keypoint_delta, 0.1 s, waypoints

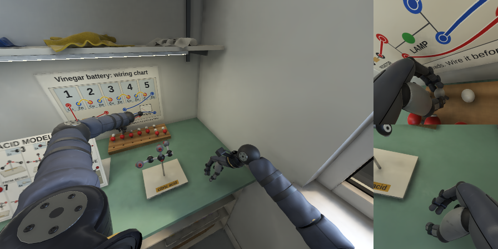R 106 522 351, -38 88 -29, -25 20 95, 22, tips 15 28 125, 23 65 126, 6 66 125, -10 40 66, -22 39 59. L -453 524 701, -24 96 11, 78 26 -57, 13, tips 15 -32 124, 24 -59 125, 7 -61 125, -10 -41 58, -21 -40 53. Base. Head 36 34. Camera 589, 0 56 83, 100 0 0

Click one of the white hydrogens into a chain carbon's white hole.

R499500499502499496500500505t500500500i500500500m500500500r500500500l500500500 L499481501491496506512503491t501492497i499505498m500503499r500500499l500499498 B500500499 E496501
